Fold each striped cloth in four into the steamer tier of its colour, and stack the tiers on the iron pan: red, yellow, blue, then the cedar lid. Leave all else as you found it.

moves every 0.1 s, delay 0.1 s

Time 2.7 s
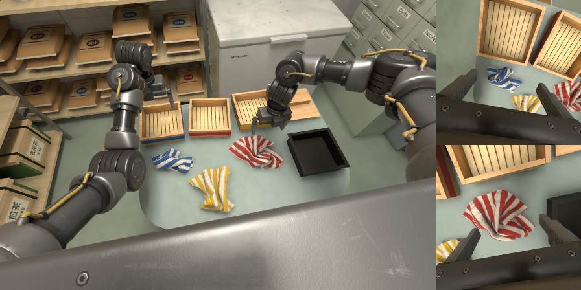C560 R546668362500600500598500518110e593574334 L440642369500600500598500518110e437611295

hold
L500499501
L500497503502500502500
L501492509505500504500
L502487515509501507500
L504480521513502509500
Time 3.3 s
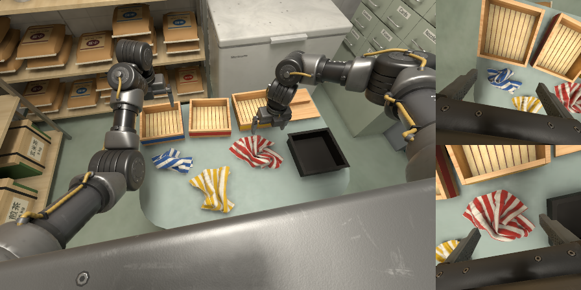C560 R547668362500600500598500518110e593574334 L440640371497600504598502518110e437610296

L508475525517503510500
L513470529520504511500e494493506
L520465530523506511500e493492507
L529463529525508511500e491491508
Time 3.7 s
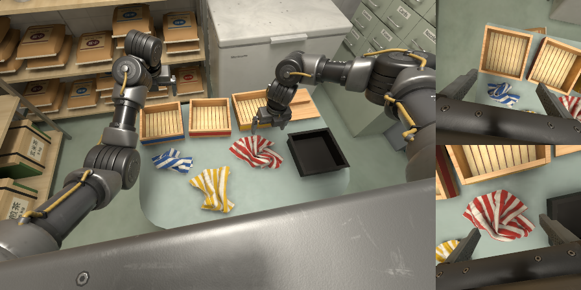C560 R547668362500600500598500518110e593574334 L444630381484595526598512516110e434607298

L539463525527511510500e488491508
L549466519527515508500e487490508
L557473510525519505500e485489507
L564484498521522504500e484489507
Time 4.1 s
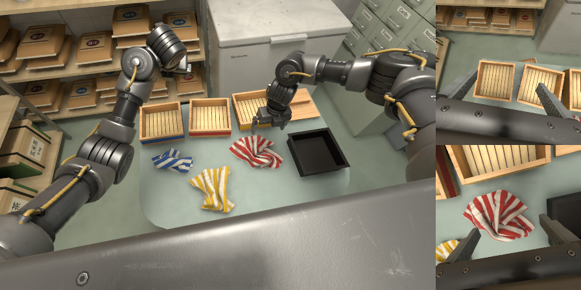C560 R546668362500600500598500518110e593574334 L459617389479578559598521507110e429603301

L566499485516524503500e483489507
L563516471510526502500e483489507
L556532457503527502500e482490507
L545546446497527502500e481487506
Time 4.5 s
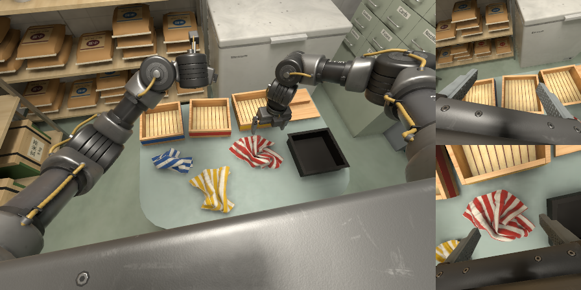C560 R546668362500600500598500518110e593574334 L483618383498564577595526481110e422599304

L535555439490527503500e483485507
L525558436485526504500e486480510
L517557436481525505500e491475513
L507554437478522506500e494472514
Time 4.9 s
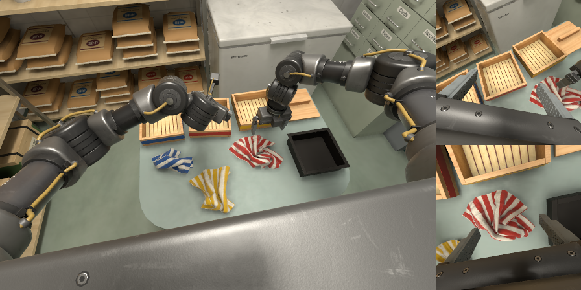C560 R547668362500600500598500518110e594574334 L496638360520573566581526447110e417592307

L494552438476519508500e495471514
L479548440475515510500e496471513
L466542444476511512500e495473511
L458535449477508513500e496474510
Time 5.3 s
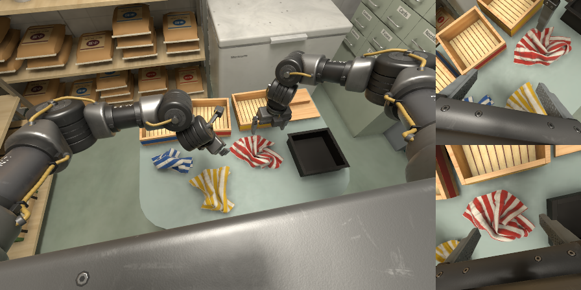C560 R546668362500600500598500518110e593574334 L492657337523590536564514424110e415582312

L455528456479505513500e496477508
L456521463482503512500e497479507
L460515469485501511500e497483505
L466510476488500509500e498486504
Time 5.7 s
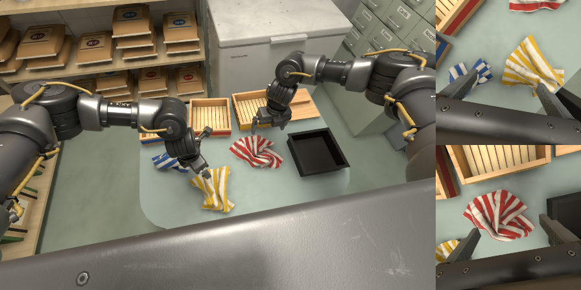C560 R546668362500600500598500518110e593574334 L475667321509599511558504418110e413574314

L474506483491499507500e499490503
L483503490494500505500e500493502
L493501495
L498500498
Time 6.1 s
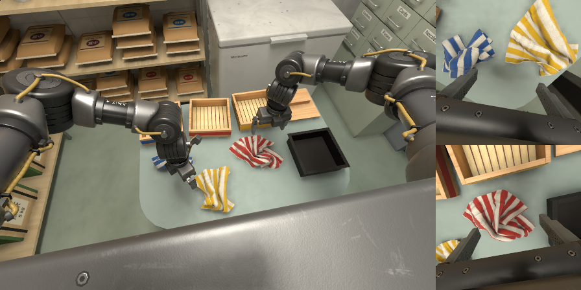C560 R547668362500600500598500518110e593574334 L466670315500600500558500419110e413571315

hold
hold
hold
R497500496500496500500
R494500493500492500495
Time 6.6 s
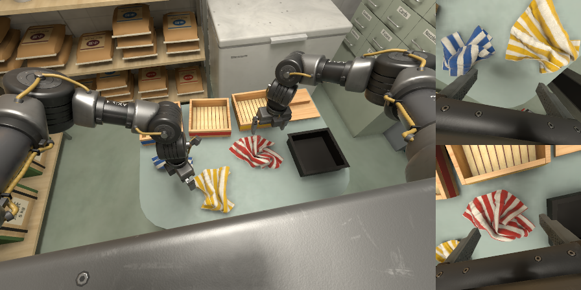C560 R546668362500600500598500519110e593574334 L466670315500600500558500418110e413572315

R491501490500489500500
R489501489500487500493
R488501487500485500500
R487501486500484500500
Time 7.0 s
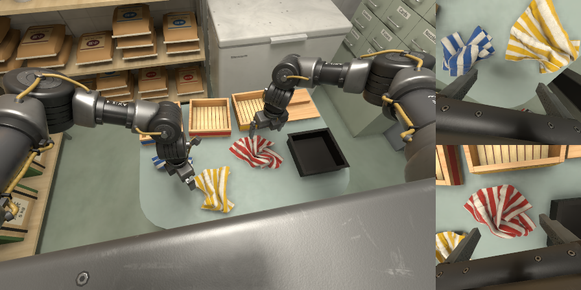C560 R542669358500600500593500536103e592575334 L466670315500600500558500418110e413572315

R486502485500483500500
R485502484500482500495
R484502483500481500500
R484502482500480500500
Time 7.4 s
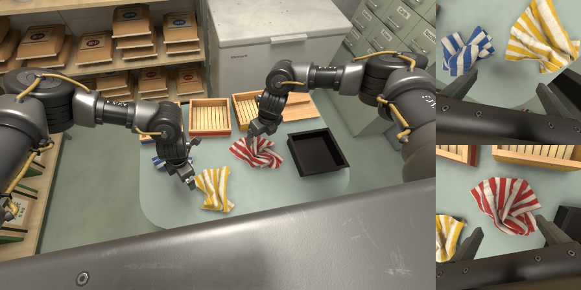C560 R537670352500600500583500556098e589576335 L466670315500600500558500418110e413572315

R484502482500480500500
R483502482500479500496
R483501482500479500500
R483502482500479500500e485499505
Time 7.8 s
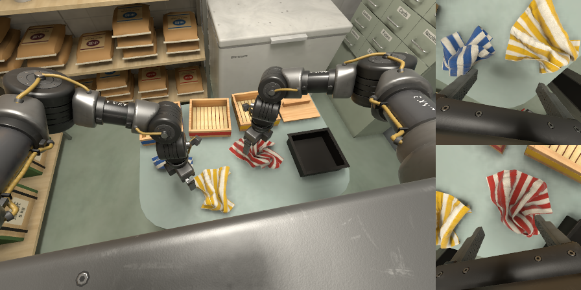C560 R531670345500600500564500577094e585577335 L466670315500600500558500418110e413572315

R483502481500480500500e485499505
R484502482500480500495e485501504
R484502482499480500500
R485502483499480500500
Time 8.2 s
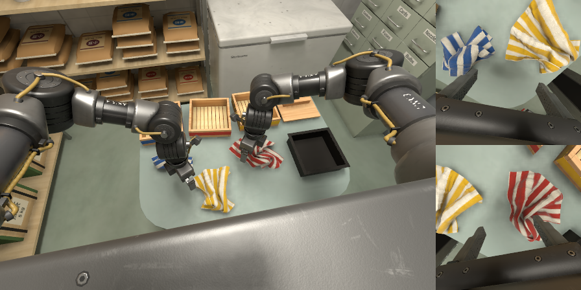C560 R525671339500600500542500591089e580577337 L466670315500600500558500418110e413571315

R485502484500481500500
R486501484500482500496
R487501485500484500500
R488501486500485500497
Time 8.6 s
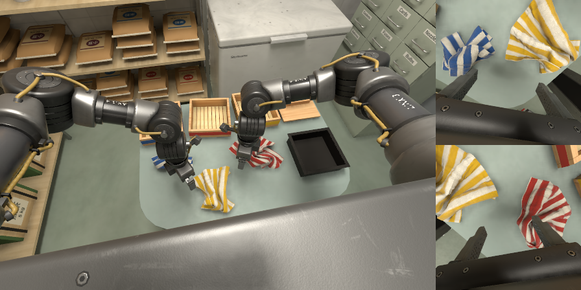C560 R519671333500600500519500598085e575578338 L466670315500600500558500418110e413571315

R489502488500487500500
R490501490500488500500
R492501492500490500500
R493500493500492500500
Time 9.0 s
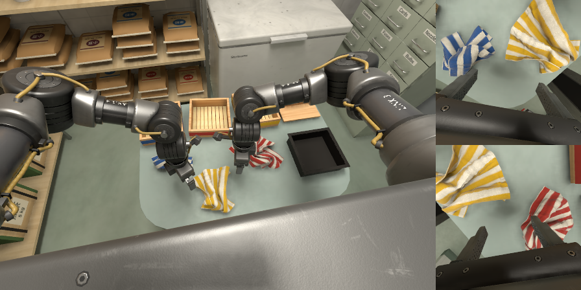C560 R515672329500600500503500600082e570579338 L466670315500600500558500418110e413571315

hold
R499500498500498500497
R500500500500500500497
R500500500500500500497
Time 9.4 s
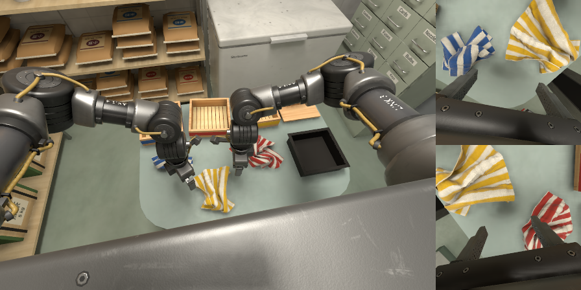C560 R515672328500600500499500600079e569579338 L466670315500600500558500418110e413571315

hold
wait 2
L503505500500497500486
L505510501500493500472
L508516501500490500500
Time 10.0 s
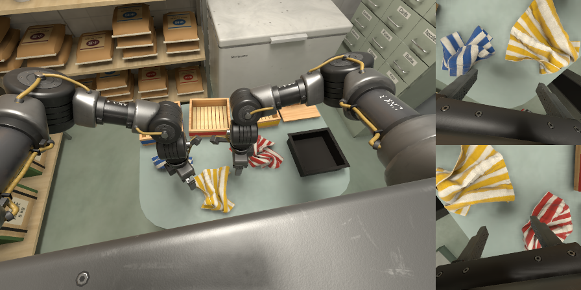C560 R515672328500600500499500600079e569579338 L467671315500600500561500421106e414573315

L508519502500488500462
L509521502500487500500
L509522502500487500476
L510522501501488500500
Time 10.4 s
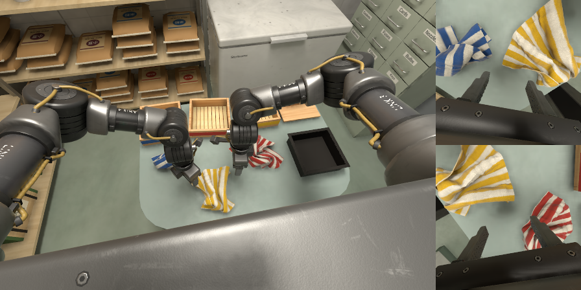C560 R515672328500600500499500600079e569579338 L470679316500600500573500432055e417580313

L509522501501489500485
L507521501500490500500
L504519501500493500500e507512495
L502518501500496500500e505509496
